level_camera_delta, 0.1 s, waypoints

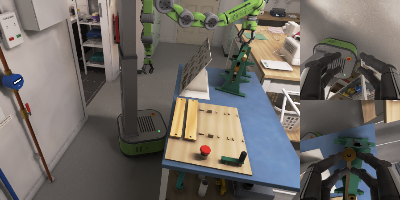R 678 461 1420, 0 100 0, 92 0 -38, 28, tips 19 -22 147, 18 22 147, -18 8 143, -18 -8 143. L 6 970 1921, -1 98 -21, 91 10 40, 40, tips 18 28 147, 18 -27 147, -18 -27 147, -18 27 147. Base. Camera 1574, 2 56 83, 100 -3 0

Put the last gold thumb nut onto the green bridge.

R509500500500445500508t500494499i500506500m500512501r500488501 L500500501500500500499t500500500i500500500m500500500r500500500 B500500500
